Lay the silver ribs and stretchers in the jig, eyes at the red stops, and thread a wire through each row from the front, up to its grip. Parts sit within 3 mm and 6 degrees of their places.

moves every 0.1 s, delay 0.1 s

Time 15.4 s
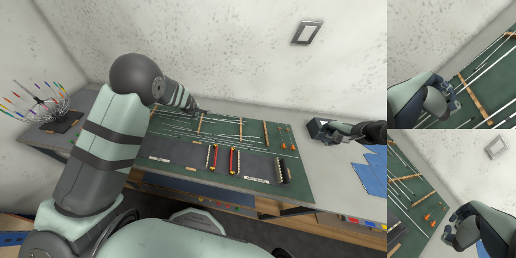C552 R622602315499600500522500598003t515528590i515551592m505537562r491534556e614534224 L506630373514599498488500401000t515468590i517456592m505463559r492466552e475534302 E512552

L488495490500520500500
L487499488500523500500
L486500486499525500500
L485499484499528499500
L484499483499529499500
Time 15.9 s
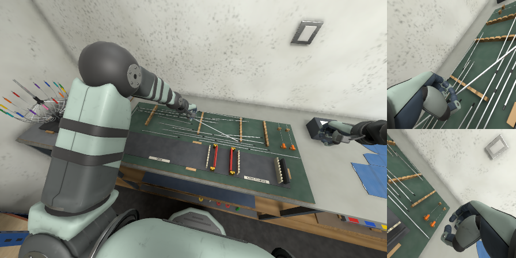C552 R622602315499600500522500598003t515528590i515551592m505537562r491534556e614534224 L500628367511599493452499412000t515468590i517456592m505463559r492466552e464530303 E512552

L484500483500529499500
L484500484500529500500
L484500484499529500500
L484500483499529500500
L484500483500529499500
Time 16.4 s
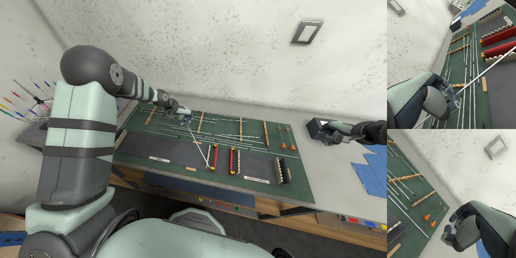C552 R622602315499600500522500598003t515528590i515551592m505537562r491534556e614534224 L491628358506599487413499451000t515468590i517456592m505463559r492466552e453532306 E512552

L483500483500529499500
L484500484499529500500
L484501484499529500500
L484500483500529500500
L484500483500529500500
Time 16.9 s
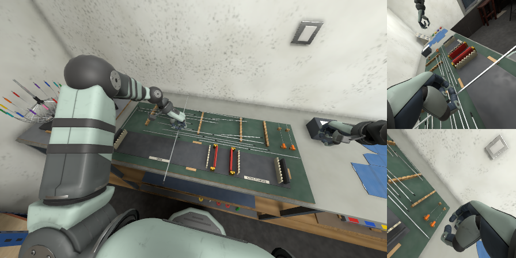C552 R622602315499600500522500598003t515528590i515551592m505537562r491534556e615534223 L482628349498599486400499510000t515468590i517456592m505463559r492466552e449538310 E512552

L484500483499529500500
L484500483499529500500
L484500483499529500500
L484500483499529500500i500502500m500500499r500499499
L484500483500529500500
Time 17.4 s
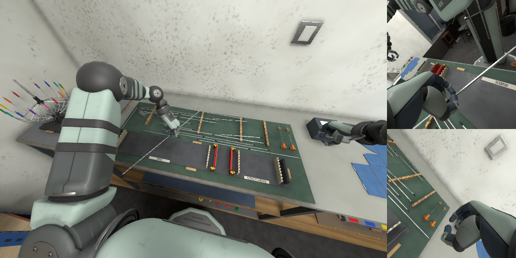C552 R622602315499600500522500598003t515528590i515551592m505537562r491534556e615534223 L473629340491599489421499561000t515468590i517456592m505463559r492466552e450542312 E512552

L484500483500529500500
L484499482499528500500e518497496
L484499483499527500500e521493493
L485499484500526500500e528494492
L486500485500524500500
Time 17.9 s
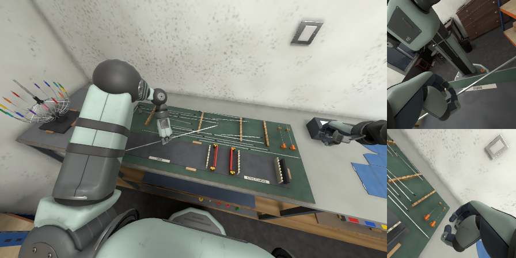C552 R622602315499600500522500598003t515528590i515551592m505537562r491534556e614534223 L465629332487599495460499591000t515468590i516456593m505463558r492465551e461540310 E512552

L488500487500521499500
L490499489499518499500e526499489
L491500490499516500500e522499490
L492500492500513500500t501497499i500503498e520501491
L494500494500509500500e515502493
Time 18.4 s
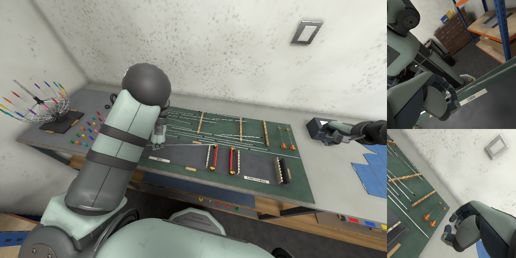C552 R622602315499600500522500598003t515528590i515551592m505537562r491534556e614534224 L459629325486599500500500600000t515468590i516456593m505463558r492465551e477539304 E512552

L495500496500506500500e508500495
L497500497500504500500e504499497
L498500498e501499499
hold
hold
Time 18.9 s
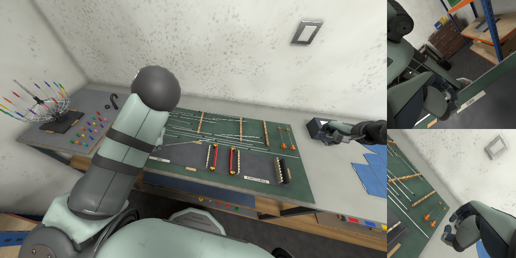C552 R622602315499600500522500598003t515528590i515551592m505537562r491534556e614533224 L457629324486599502509500600000t515468591i516456593m505463558r492465551e482538301 E512552

hold
hold
hold
L499500499
hold
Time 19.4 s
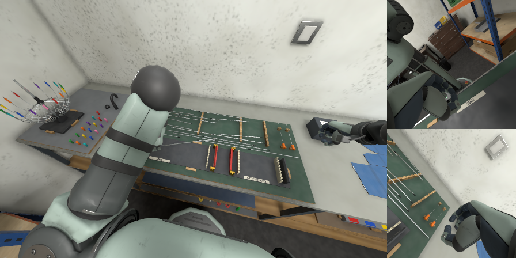C552 R622602315499600500522500598003t515528590i515551592m505537562r491534556e614534224 L457629324486599502509500600000t515468591i516456593m505463558r492465551e482538301 E512552

hold
Le496497500
L499500499e491491499
Le487488499
Le486488499
